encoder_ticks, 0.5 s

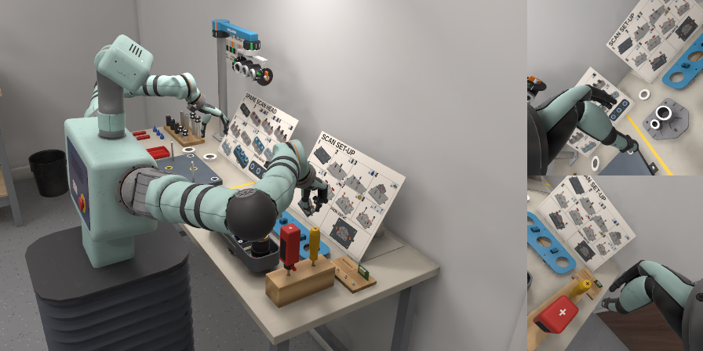R joints 75 99 -61 129 96 -71 72, 441 -299 1083, 0 0 -100, 100 9 0, 8, tips 12 25 105, 13 53 106, 6 37 62. L joints 47 90 -27 128 97 -85 74, 443 299 1080, 0 0 -100, -100 9 0, 71, tips 13 3 105, 18 -81 106, 3 -82 105. Torso joints 271. Base. Camera -232 -1187 1746, 45 77 -46, 86 -50 1
2896,3175,1356,3519,3137,1240,2867,8,12,25,105,13,53,106,6,37,62,2581,3074,1738,3505,3157,1083,2895,71,13,3,105,18,-81,106,3,-82,105,271,0,0,2048

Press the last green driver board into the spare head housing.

2899,3175,1358,3527,3137,1233,2876,8,12,25,105,13,53,106,6,37,62,2570,3085,1745,3508,3157,1096,2889,71,12,3,104,18,-81,106,3,-82,105,271,41,-110,2049
